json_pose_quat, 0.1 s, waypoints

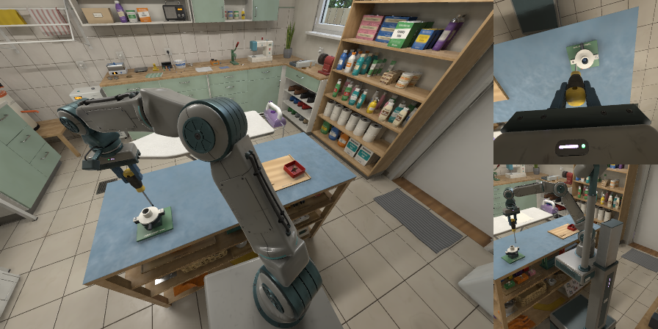R 466 379 293, 0 -3 -100, 3 100 -3, 31. Base. Head -18 44. Camera 1 125 709, 68 -22 -70, -30 -95 0
{"arm": {"position": [0.466, 0.379, 0.293], "rotation": [0.003, 0.016, 1.000, -0.013], "gripper": 0.031}, "base": [0.000, 0.000, 0.000], "head": [-0.308, 0.770]}

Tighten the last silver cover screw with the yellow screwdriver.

{"arm": {"position": [0.467, 0.397, 0.292], "rotation": [-0.003, -0.309, 0.951, -0.009], "gripper": 0.022}}
